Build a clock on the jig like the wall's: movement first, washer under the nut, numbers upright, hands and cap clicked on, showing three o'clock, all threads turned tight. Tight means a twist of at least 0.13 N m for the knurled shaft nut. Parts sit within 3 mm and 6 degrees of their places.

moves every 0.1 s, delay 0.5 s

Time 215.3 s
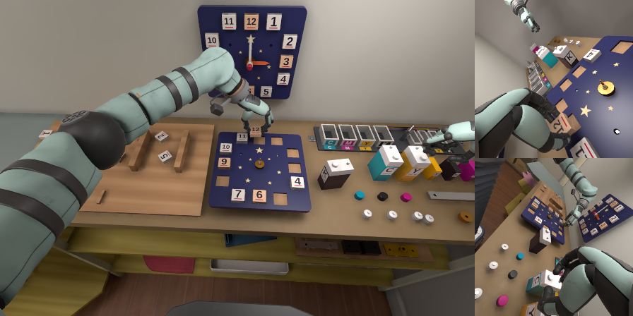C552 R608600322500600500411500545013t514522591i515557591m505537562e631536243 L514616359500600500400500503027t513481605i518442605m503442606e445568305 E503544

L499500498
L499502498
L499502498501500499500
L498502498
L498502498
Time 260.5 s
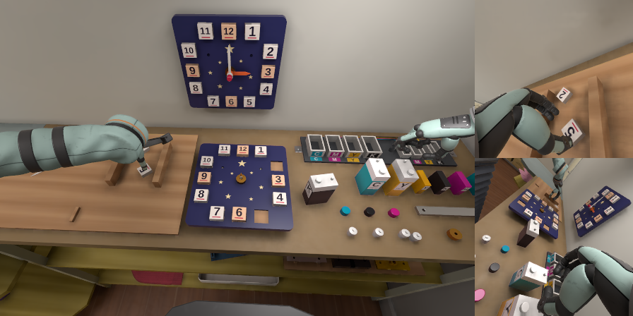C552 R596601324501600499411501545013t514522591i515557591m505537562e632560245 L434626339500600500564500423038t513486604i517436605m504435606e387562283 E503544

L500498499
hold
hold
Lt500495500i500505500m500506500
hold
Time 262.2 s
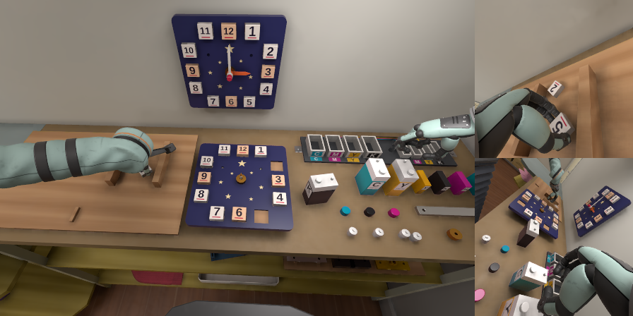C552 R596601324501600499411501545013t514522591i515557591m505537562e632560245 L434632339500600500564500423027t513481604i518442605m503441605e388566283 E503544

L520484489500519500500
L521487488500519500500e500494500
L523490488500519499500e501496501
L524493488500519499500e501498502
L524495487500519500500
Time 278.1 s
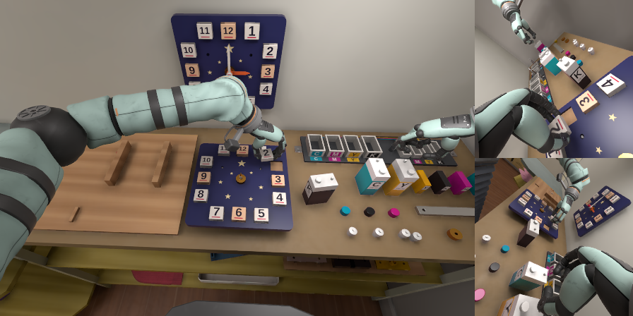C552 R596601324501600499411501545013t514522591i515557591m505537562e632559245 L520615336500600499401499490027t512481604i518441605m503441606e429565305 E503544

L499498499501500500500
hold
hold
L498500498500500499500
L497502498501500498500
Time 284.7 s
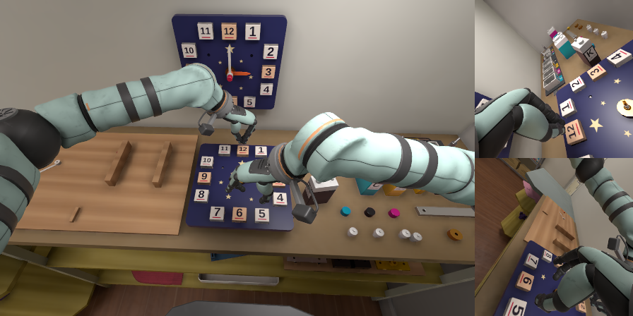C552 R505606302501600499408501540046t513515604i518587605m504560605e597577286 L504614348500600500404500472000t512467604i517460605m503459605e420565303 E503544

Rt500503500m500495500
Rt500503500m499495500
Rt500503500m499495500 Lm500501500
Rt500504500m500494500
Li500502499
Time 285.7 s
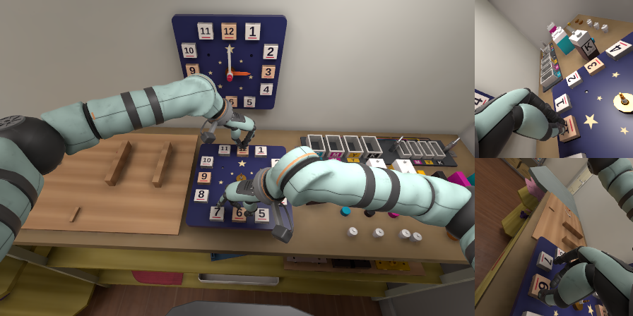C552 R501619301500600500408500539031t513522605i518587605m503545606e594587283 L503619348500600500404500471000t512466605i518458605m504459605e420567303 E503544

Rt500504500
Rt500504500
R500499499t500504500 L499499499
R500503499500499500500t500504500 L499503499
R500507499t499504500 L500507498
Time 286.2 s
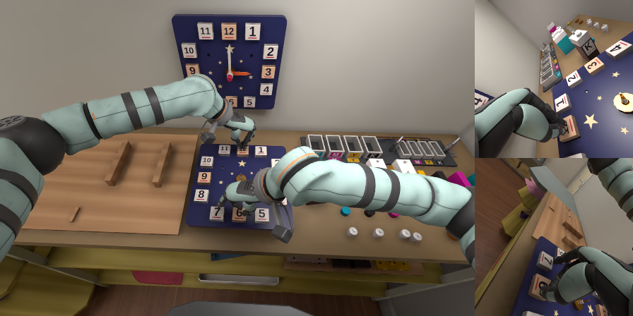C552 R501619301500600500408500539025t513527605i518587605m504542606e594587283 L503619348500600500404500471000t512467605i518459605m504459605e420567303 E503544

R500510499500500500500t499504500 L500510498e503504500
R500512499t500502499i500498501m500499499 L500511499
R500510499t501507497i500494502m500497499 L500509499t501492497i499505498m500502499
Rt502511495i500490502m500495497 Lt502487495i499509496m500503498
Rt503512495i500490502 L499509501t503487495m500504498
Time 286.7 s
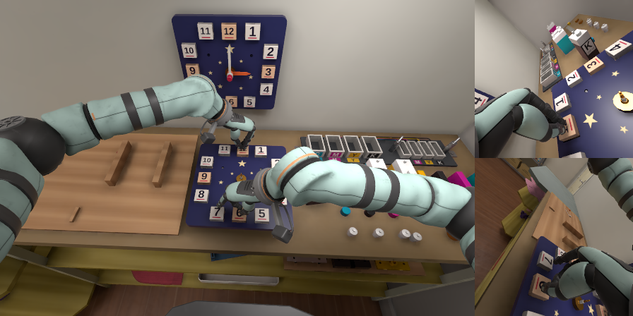C552 R501620301500600500408500539020t513533605i518587605m504542606e594587283 L503620348500600500404500471000t512466604i518459605m504459605e420568302 E503544

hold
hold
Rt500504498
Rm500499500
hold
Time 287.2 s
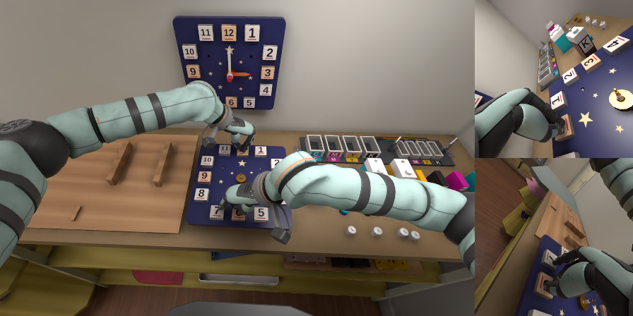C551 R501622302500600501408500539014t511536603i518583606m504541605e594590284 L503622350500600500404500471000t511465604i518460605m504459605e421569304 E503544

hold
hold
hold
hold
hold
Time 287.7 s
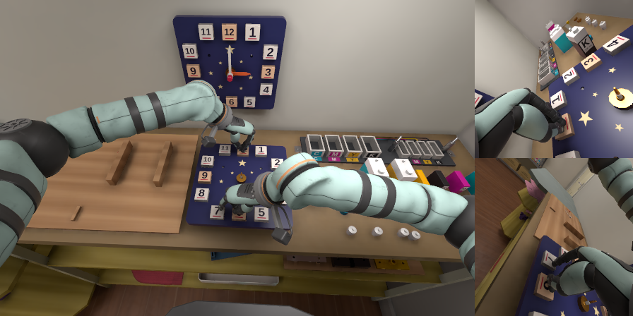C551 R500623302497600501408497539001t515546600i518582606m504537603e595591282 L503622349500600500404500471000t512464603i519461604m504460605e421569304 E503544

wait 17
R502505501 L501507501
R502497501 L500498500
R504487500 L498489500
R513484499 L489485501m500503498
R523488496 L477487499
R527495495 L472494497
R526502496t498491505i500504498m500504502 L473501498
R516508498 L483508500
R506511500i500503498 L495511501
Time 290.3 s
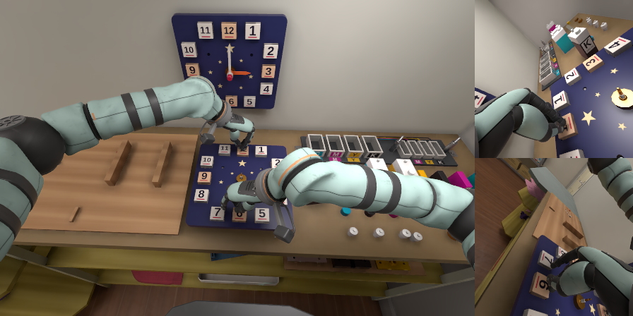C552 R502619301499600500408499539000t514546600i518577607m504538603e595588281 L502619348500600500404500471000t512464603i519460605m504460605e420567302 E503544

R501513501i500499499e499512494 L500513500t502492497i498505498m500502499
R500513499i500496500 L500513499t501499500i498501500m501500500
R500509499i500495500 L499509499t502496499i498502499
Ri500495500 Lt503492497i498505498m501502499
Lt503489496i499508496m500504498
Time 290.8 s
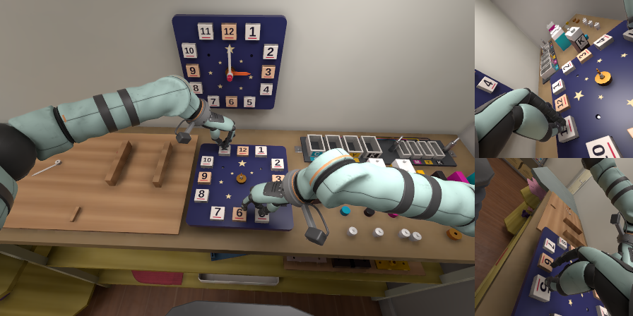C552 R513620300500600500408500539006t514541603i518579606m504540604e606584276 L491620349500600500404500471000t512463603i519460605m503460605e411567299 E503544

Ri500494500
R500507500i500494500 L499507500
R500498501i500494500 L499498499t503489496i498507497
R502489502i500494500 L497489497
R510485509i500494500 L489484489
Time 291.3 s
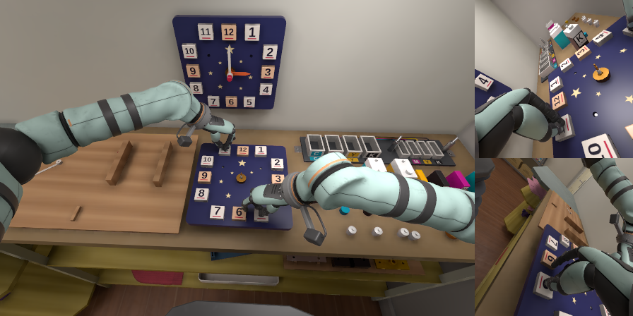C551 R514622302499600501408499539005t513541603i518576605m504540604e606587276 L491622350501600500404501471000t511464603i518459605m504459605e411569301 E503544

R520487515i500494501 L480487479
R524494519 L476494474
R523501519i500495500 L477501477
R514507513i500494500 L485508487
R505512505i500493500 L495511495
R501513501 L499513499t502493498i499506498m500503499
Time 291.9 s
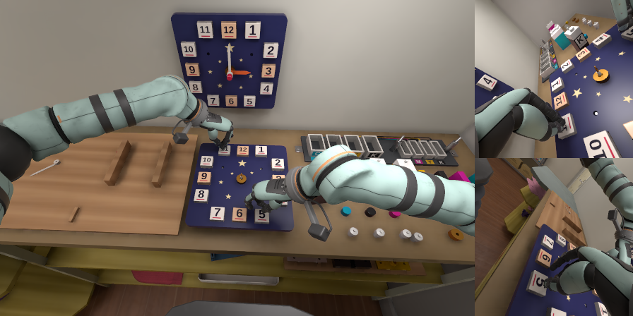C552 R516619302500600500408500539003t514540604i518569605m504541605e608583274 L488619346500600500404500471000t511463603i518459605m503459605e408566297 E503544

R500512499i500494500 L500513499t501500500i500502500m500501500
R500509498i500493500 L500509499t502497499i499503499
Ri500493500 L499509499t503492497i499507497m501503499
Ri500493500 Lt504489496i499508496
Ri500492499 Lm501504498
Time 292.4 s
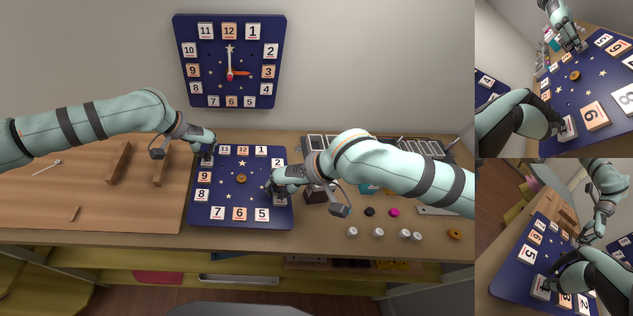C552 R525621311500600500408500539000t514539604i518561606m504541605e613581272 L479620339500600500404500471000t511463603i518459605m503459605e398566292 E503544

R500507500i500491499 L499507500
R501498500t500498500i500495498 L499498499m500504498
R501489502t500504498i499492497m500499499 L499489496e497489500
R501485511t500509496i499490496m500497499 L500484487
R501488520t500511495i499491496m500497498 L499487475
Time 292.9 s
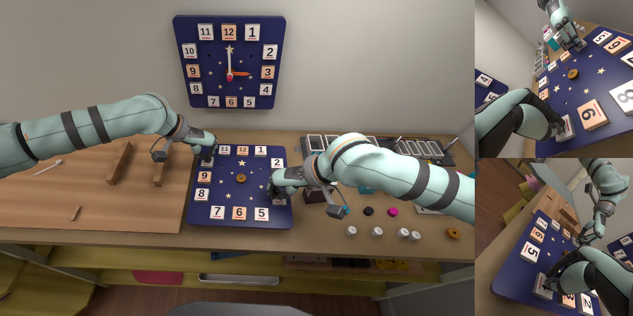C551 R525622312500600500408499539000t513540603i518553606m504541604e612582273 L479622340501600501404501471000t511463603i518459605m504459605e398568293 E503544

R501495524i500492497 L498495470
R501501524t501510496 L499501472t503490496
R500507516 L500507483
R500510506i499492497e495511499 L500511494
R501512500t500506498i499494498m500499500 L500513498t502493498i499506498m500503499
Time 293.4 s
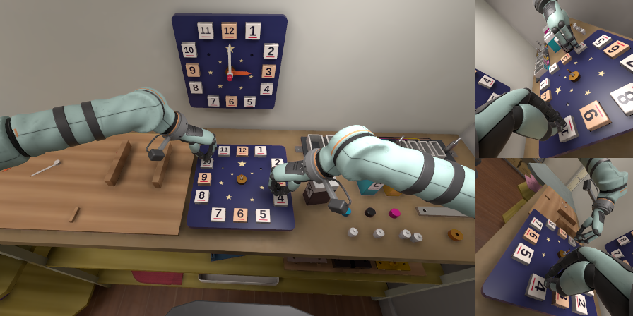C552 R525619313500600500408500539000t514540603i518548605m504540604e612579272 L479619336500600500404500471000t511462603i518459605m504459605e396564290 E503544

R501512499t500499500i499499500m500501501 L500512499t501500500i500501500m500501500
R501509499t500502499i499497499 L500509498t502497499i499503499m500501500
Rt501507497i499495498m501498499 Lt503492497i499506498m500503499
Rt501510496i499493498 L499509500t503489496i498508497m500504498
hold
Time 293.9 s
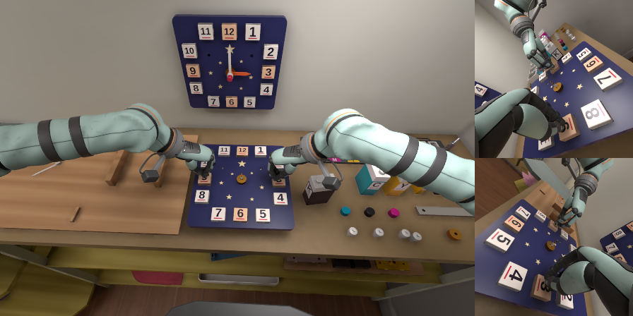C552 R526621323500600500408500539000t513542603i518548605m503540604e609581276 L479621326500600500404500471000t511462603i518459605m504459605e392564287 E503544

R501507500m500498499 L499507500t503490496
R501498500 L499498500t504490496
R501489502 L499488498
R501485512t501510496 L500485488
R501487520i500492497 L499488475
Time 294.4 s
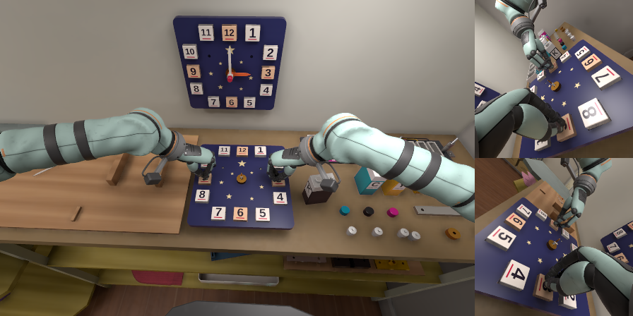C551 R525623325499600500408499539000t513540603i517547604m504540604e608582277 L479622327501600501404501471000t511463603i518460605m503459604e393566289 E503544

R501494524 L498494469
R501501524 L498501471
R501507515 L499507483
R500511506 L501511494
R501513501t500502499i500496499m499500500 L501513498t504493498i500505498m501503499
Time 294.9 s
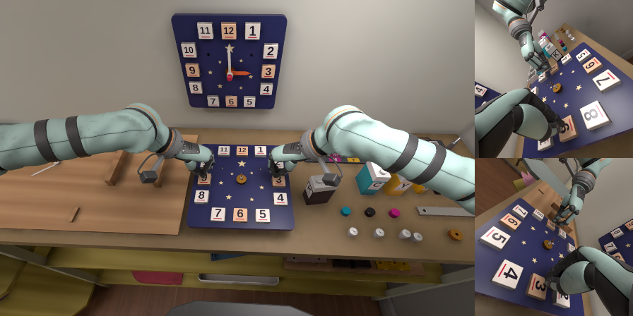C552 R526619326500600500408500539000t513541603i517548605m504540604e608579277 L478619323500600500404500471000t510463603i517461604m503459605e391563286 E503544

R501512499t500499500i500499500m500501501 L500512499t503500500i501500500m501500500
R501509498t500502499i500497499m500500501 L499509499t503498499i501501499m501501500
Rt501508497i499494498m501498499 Lt504492497i500505498m501503499
Rt501512495i499493497m500497498 Lt504490497i499507497m501504499
Lt504489496
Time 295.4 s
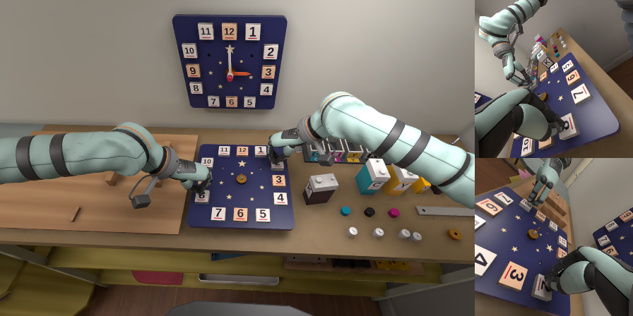C552 R526621336500600500408500539000t513541603i518547605m504540604e603580281 L478621313500600500404500471000t510463603i517461604m503459605e388564283 E503544

R501507499 L500507499
R501498499 L500498499
R499489501 L502488497
R490485510 L510485489t504490496
R482487518i500492497 L518488478m500505497
R478495521m501498499 L522495473
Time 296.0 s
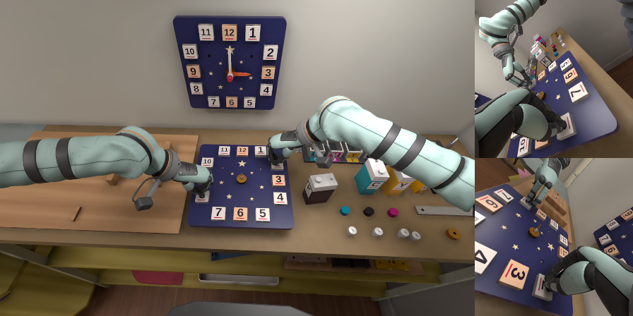C551 R526622338499600500408499539000t513540603i517546605m503539604e603582282 L478622314500600501404501471000t510462603i517462604m504459604e388565285 E503544

R478501521 L521501475
R487507514 L514507484
R496510505t501510496 L505510494
R500512499t500502499i499497499m500501500 L501512498t503497500i500501500m500502499
R500512498t500499500i500499500 L500512498t502500500i501498501m500501500
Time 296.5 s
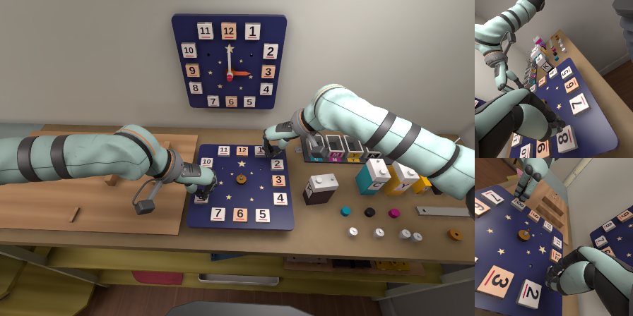C552 R522618341500600500408500539000t513541603i517547605m503539604e598578285 L482618308500600500404500471000t510462603i517462604m504458606e389563285 E503544

R500509498t500502499i500498499 L500509498
R501509499t501508497i500495498m500498499 Lt503496498i500502499m500502500
Rt501511496i499493498 Lt503490496i499507497m500503499
hold
R501507499m500498499 L499507500t503489496m500503498
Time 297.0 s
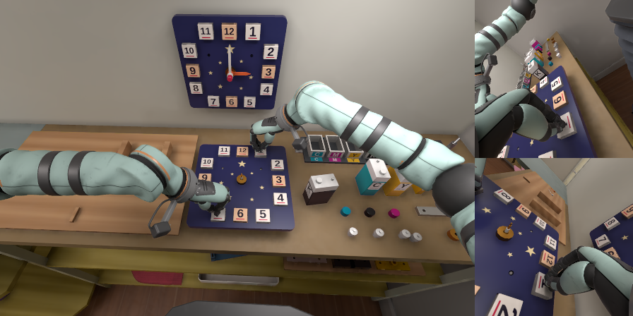C552 R516622347500600500408500539000t513541603i518547605m504539604e590580289 L488622302500600500404500471000t510463603i517462604m504459605e393569287 E503544

R501498499 L499498500
R501489500 L499488500
R501482500i500492497 L500481500t503491497m501504499
R501481497 L500481498
R500488496 L500488497
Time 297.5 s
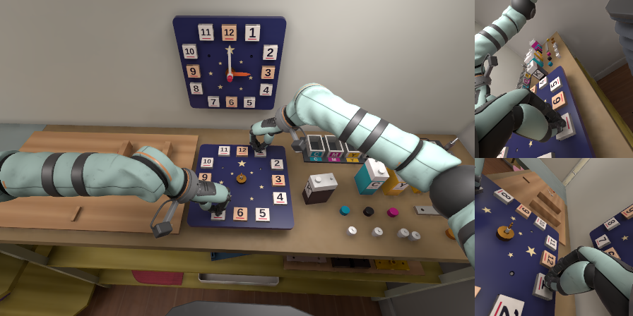C551 R516622349499600500408499539000t512540603i517546605m504539604e589581290 L488622303500600501404501471000t511462603i519462604m503459604e393570289 E503544

Lt503494498i498503498m500504498
Lt502495498i498503499m500503498
Lt502496498
Rt501502499i499497498m500500501 Lt503498500i499502500m501502499
Rt500499500i500499500m500501501 Lt502501500i500501500m500501500
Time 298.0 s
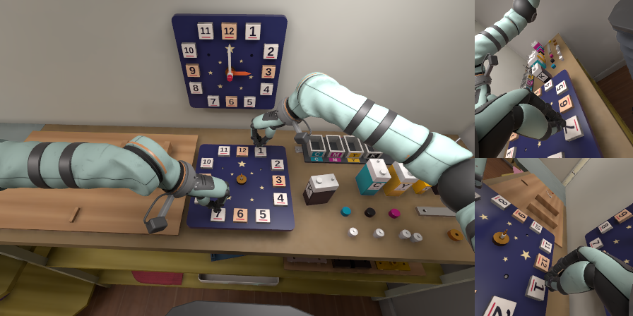C552 R516616347500600500408500539000t513541603i518547605m503539604e591577290 L488616302500600500404500471000t511461603i519462604m503458605e393565288 E503544

L501499498
Lt502501499i501499500
Ri500498499
Lm500501499
Lt501500500
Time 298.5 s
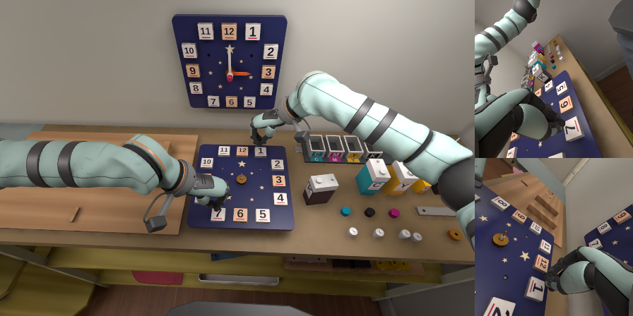C552 R516616347500600500408500539000t513541603i518547605m503540604e591577290 L488616302500600500404500471000t510462603i518461605m503458605e393565288 E503544

hold
Lt501501501i500498501m500501499
Lt501509503i501486504m501505494
Lt499527504i500469504m502510479
Ri499498499 Lt500537502i497460500m502507465
Lt500537498i495465496m501501467
Lt501525497
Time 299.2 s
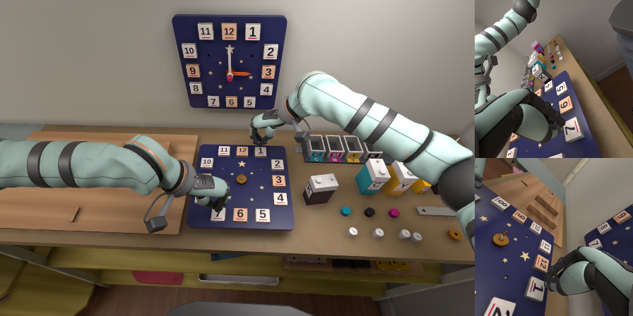C552 R516616347500600500408500539000t513540603i519548605m503540605e591577290 L488616302500600500404500471000t511464602i519459605m503458605e393565288 E503544

Lt501515496i496488496
Lt501507498m500499497
Lt501503499i498495498m500499497
hold
hold
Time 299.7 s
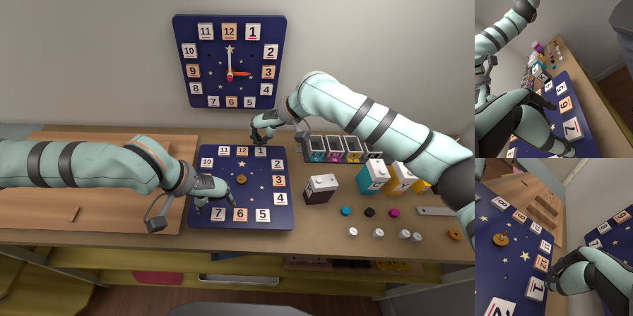C552 R516616347500600500408500539000t513540603i518548605m503540605e591577290 L488616302500600500404500471045t511500606i516419607m505466569e393565288 E503544

R500494499 L494493501500497500500t500495501i500502500
R500489499t499495501i500502500m500506501 L486488503500493500500t500490499i500507498
R501485498t499481502i500513501m500517502 L475491506500487500500t500486494i500512491
R502483498t499472501i500521500m499525501 L466497509500483500500t500485488
R505481497t499472500i500520500m500525500 L463499510500482500500t500489488i500509487
R508479496t500482499m500517499 L463499511500481501500t500489492i500509493
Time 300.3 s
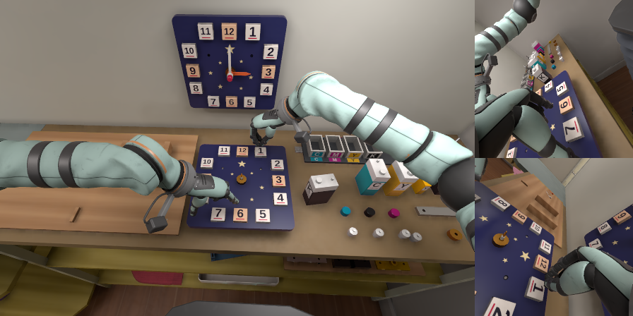C552 R516616347500600500408500539000t513540603i518548605m503540605e591577290 L488616302500600500404500471059t513510603i513414605m505464563e393565288 E503544

R513480495500501500500 L463499511500481501500t501490496i501510495
R518482494 L463499511500481500500t501490499i501510499
R521485493 L464498511501481500500t501496499i501505499
R523488493m500501500 L464499511501481501500i500505500
R524491493500501500500 L463499511500481501500i500503500
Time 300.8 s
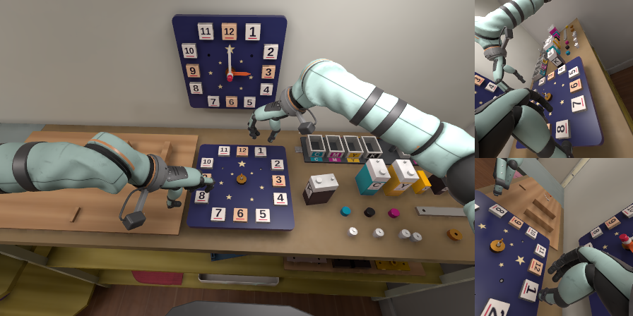C552 R517609347500600500408500539034t512517605i518565606m503561606e593573291 L474613306501600500415500448034t513492594i513428596m505464563e382559278 E503544

R524493492 L463499511500481501500
R524494492 L464499510500482501500t500497500
R524495492 L463498510500482500500t500499500
R525497492499501500500 L463498511500481500500t500498500i501503499m500500499
R525497492 L463499511500481501500t500499500i500501500
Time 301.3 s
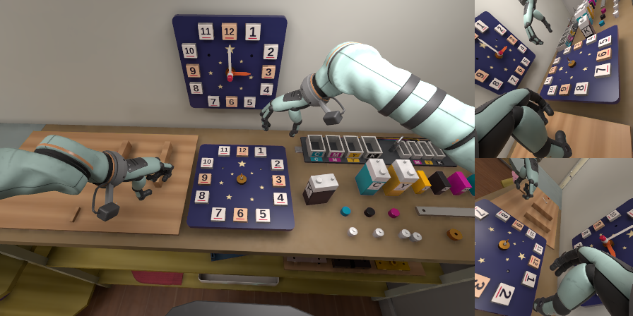C552 R527600344500600500408500540050t512508604i518571605m503570605e601568287 L453613313501600500439501421018t514482591i514440591m505464563e373551264 E503544

R525498492 L463499511500481501500t500498500i500502500
R525499492 L464498511501481500500t500495499i500504499m500500498
R525499492500501500500 L464498510501481500500t500499500i500499500m500500501
R525499492 L463499510500481501500
R524498491 L463499511500481501500
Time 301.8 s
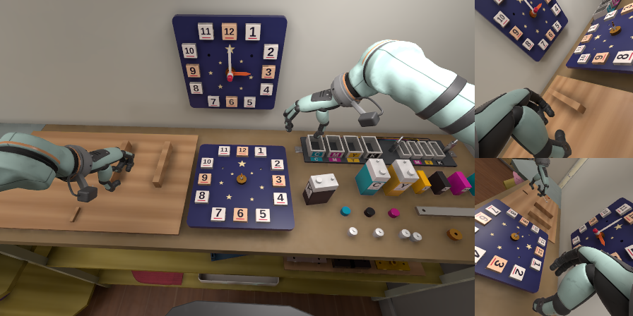C552 R540598341500600500409500541050t512508604i518571605m503571605e611566280 L432613319501600500470500404015t514481590i514443591m505464562e370543254 E503544

R524499492 L463499511500481501500
R525499492 L463498511500481501500
R525499492500501500500 L463498511500481500500
R525499492 L463498510500482500500
R524499492 L463499510500482501500
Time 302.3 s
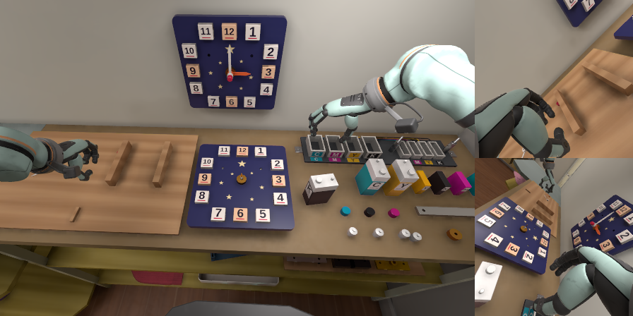C552 R553597337500600500409500542050t512508604i518571605m503571605e619564271 L412613326501600500507500400012t514478590i514444591m505464562e369539249 E503544

R524498492 L463499511501481501500
R525499492 L464499511501481501500
R525499492500501500500 L464498511500481501500
R524499491 L464498511500481501500e503509514
R524499492 L463499511500481501500e503509513
